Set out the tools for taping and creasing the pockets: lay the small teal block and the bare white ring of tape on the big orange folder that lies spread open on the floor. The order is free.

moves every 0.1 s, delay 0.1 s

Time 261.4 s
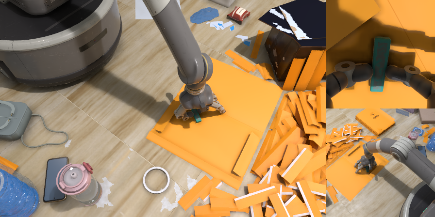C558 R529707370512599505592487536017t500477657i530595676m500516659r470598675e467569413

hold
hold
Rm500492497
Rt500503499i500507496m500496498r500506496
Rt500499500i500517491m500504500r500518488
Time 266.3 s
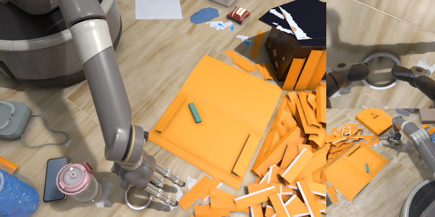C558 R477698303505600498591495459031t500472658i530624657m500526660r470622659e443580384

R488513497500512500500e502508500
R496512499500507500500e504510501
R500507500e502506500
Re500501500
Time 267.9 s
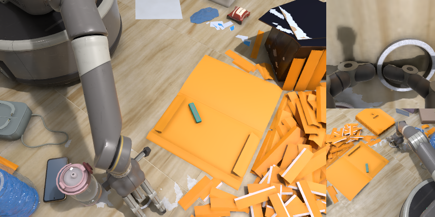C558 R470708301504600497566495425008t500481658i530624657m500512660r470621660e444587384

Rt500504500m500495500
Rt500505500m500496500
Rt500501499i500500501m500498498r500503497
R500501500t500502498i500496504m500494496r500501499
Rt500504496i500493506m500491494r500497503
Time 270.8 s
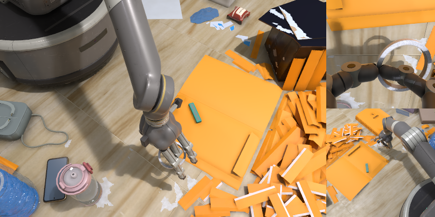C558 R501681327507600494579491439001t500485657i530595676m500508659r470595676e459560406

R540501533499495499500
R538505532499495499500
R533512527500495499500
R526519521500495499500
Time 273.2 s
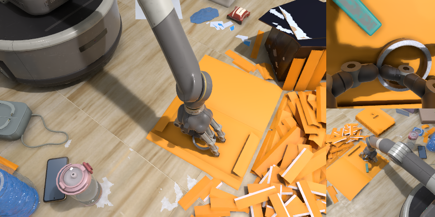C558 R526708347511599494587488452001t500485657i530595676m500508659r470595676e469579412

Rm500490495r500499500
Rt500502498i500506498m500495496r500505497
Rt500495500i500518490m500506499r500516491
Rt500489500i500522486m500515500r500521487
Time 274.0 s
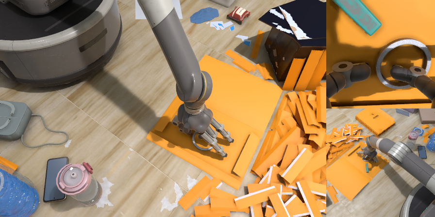C558 R526707347511599494587488452030t500472658i530624658m500525660r470623659e469579412

Ri500501499
Ri500503497
Ri500503497
R500494500i500504497
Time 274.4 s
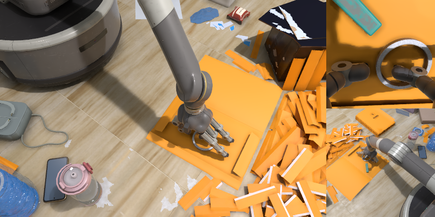C558 R526707347511599494587488452030t500472658i530622659m500526660r470625657e469579412

R500486500
R499471501i500502498
R497459503501500502500i500501499
R494450505502500503500
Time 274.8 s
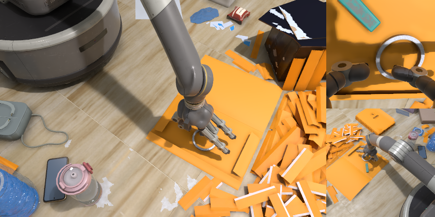C558 R526696348510599495587488452030t500473658i530625657m500526660r470625657e468570415

R490449508502500504500
R488449509503500506500
R488453510504500507500
R489465508503500506500
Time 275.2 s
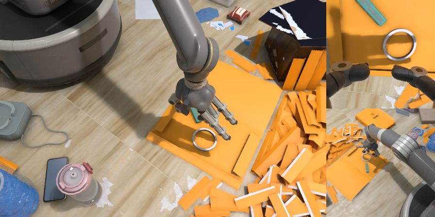C558 R521674352504600498588496452030t500473658i530625657m500526660r470625657e465555420

R493477506
R496489503501499502500
hold
R499500500501500501500
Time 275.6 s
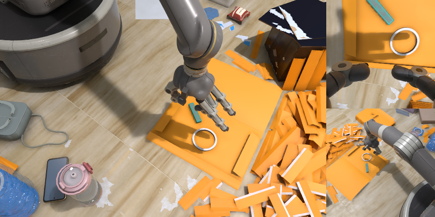C558 R519668354501600500588499453030t500473658i530625657m500526660r470625657e464551422

R500500500
hold
hold
hold
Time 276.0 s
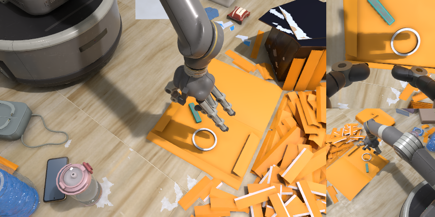C558 R518668354500600500588500452030t500473658i530625657m500526660r470625657e464552421

hold
hold
hold
hold
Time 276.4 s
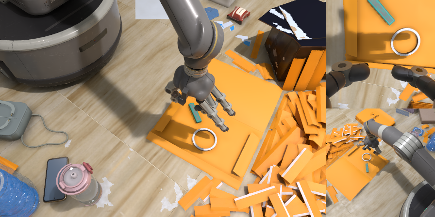C558 R519668354500600500588500452030t500473658i530625657m500526660r470625657e464552421

hold
hold
hold
hold
hold
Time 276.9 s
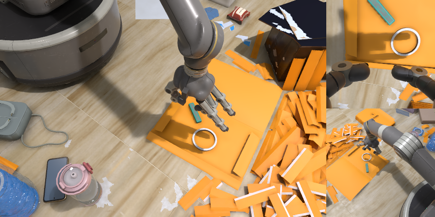C558 R519668354500600500588500452030t500473658i530625657m500526660r470625657e464552421

hold
hold
hold
hold
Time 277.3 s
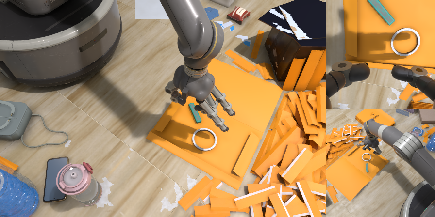C558 R519668354500600500588500452030t500473658i530625657m500526660r470625657e464552421

hold
hold
hold
hold
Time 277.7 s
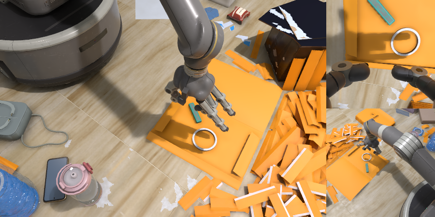C558 R519668354500600500588500452030t500473658i530625657m500526660r470625657e464552421

hold
hold
hold
hold
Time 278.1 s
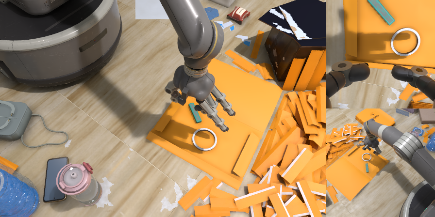C558 R519668354500600500588500452030t500473658i530625657m500526660r470625657e464552421

hold
hold
hold
hold
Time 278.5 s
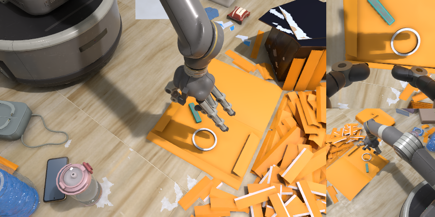C558 R519668354500600500588500452030t500473658i530625657m500526660r470625657e464552421

done
